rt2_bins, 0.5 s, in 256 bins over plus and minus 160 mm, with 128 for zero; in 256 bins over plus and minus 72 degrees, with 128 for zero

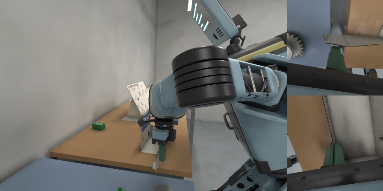R 383 -14 34, 0 30 -95, 100 -1 0, 1. L 361 248 68, -1 1 -100, -15 -99 0, 0. Base. Camera 281 831 407, 26 -95 -17, -96 -27 2

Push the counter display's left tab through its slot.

0 128 128 128 128 128 128 254 205 106 130 124 155 140 255 128 128 128
